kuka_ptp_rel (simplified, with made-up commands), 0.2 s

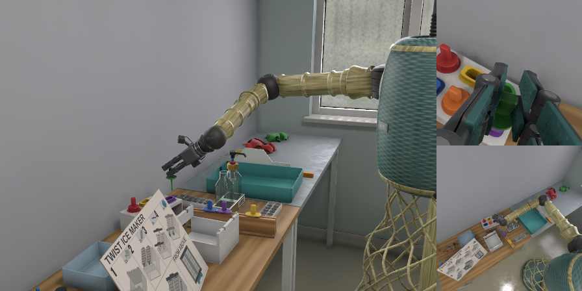R joints 83 47 79 101 26 74 96, 904 -297 1012, 73 -34 -59, -41 -91 1, 17. Torso joints 787. Camera 908 1301 1545, -12 -96 -27, -99 12 -1

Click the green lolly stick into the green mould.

PTP_REL {A1 -0.50, A2 -2.88, A3 0.49, A4 -6.45, A5 1.28, A6 2.19, A7 2.34}
GRIP(0.0)
